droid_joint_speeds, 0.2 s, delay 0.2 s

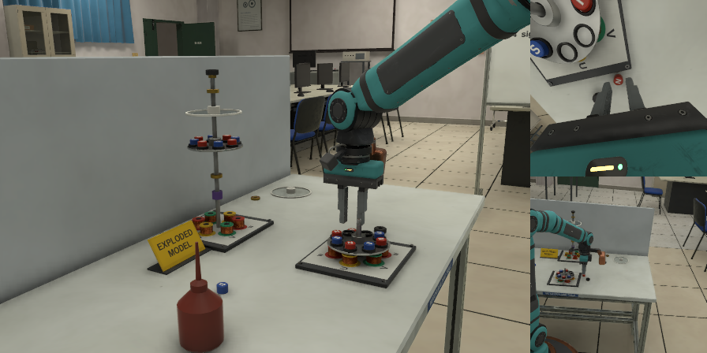R joints 24 -4 124 0 59 64, 521 -203 37, 0 0 -100, 100 4 0, 26. Camera 152 695 358, 53 -82 -23, -84 -54 -2

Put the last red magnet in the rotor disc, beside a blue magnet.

[0.00, 0.04, 0.05, 0.00, -0.09, 0.00, 0.76]
